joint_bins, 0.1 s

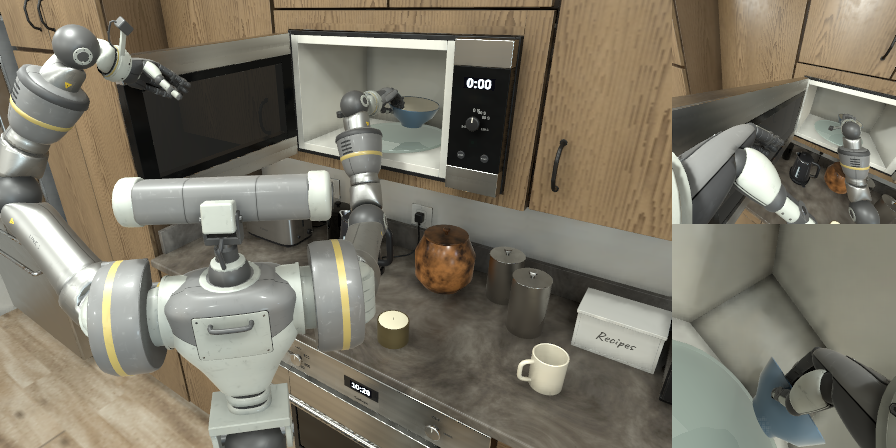R joints 80 19 -9 70 -27 -77 14, 690 -438 595, 41 -59 -69, 58 -41 70, 0, tips 17 40 102, 13 53 104, 4 43 104, -10 41 100, -22 45 92. L joints 125 43 -50 96 -74 90 -91, 366 84 746, 0 -77 -63, -100 1 -1, 81, tips 13 10 103, 18 -89 104, 3 -89 105, -11 -90 102, -24 -88 86. Torso joints 370. Camera -664 -98 930, 89 -11 -45, -14 -99 -4

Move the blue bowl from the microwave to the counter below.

126 128 129 132 129 128 127 0 126 127 129 128 128 128 128 128 128 128 128 128 128 128 128 128 128 128 128 128 128 128 255 128 128 128 128 128 128 128 128 128 128 128 128 128 128 128 128
